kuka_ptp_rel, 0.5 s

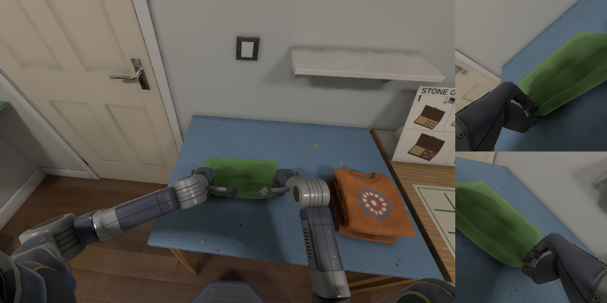R joints 27 1 -31 107 -1 -69 1, 463 -166 831, 4 0 -100, 100 7 4, 4, tips 18 33 125, 24 51 126, 6 54 125, -10 41 57, -22 42 51. L joints 46 45 -103 105 8 -73 67, 459 83 833, 4 0 -100, -100 4 -4, 2, tips 15 -31 125, 22 -49 125, 5 -49 125, -10 -41 58, -22 -41 52. Torso joints 603. Base. Camera 110 3 1460, 64 2 -77, 4 -100 0

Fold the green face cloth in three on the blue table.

R: PTP_REL {A1 -2.97, A2 12.79, A3 -0.53, A4 -2.72, A5 4.27, A6 -13.26, A7 5.64}
R: GRIP(0.3)
R: SET_thumb({thumb_x 0.3, thumb_y 1.2, thumb_z 0.5})
R: SET_index({index_x 0.0, index_y -1.3, index_z -1.0})
R: SET_middle({middle_x -0.1, middle_y -1.4, middle_z 0.2})
R: SET_ring({ring_x 0.4, ring_y 1.7, ring_z -0.9})
L: PTP_REL {A1 -6.57, A2 5.09, A3 11.36, A4 -2.40, A5 12.73, A6 -5.43, A7 -6.01}
L: GRIP(0.0)
L: SET_ring({ring_x -0.9, ring_y -1.1, ring_z -1.4})
L: SET_little({little_x -0.3, little_y -0.8, little_z -0.9})
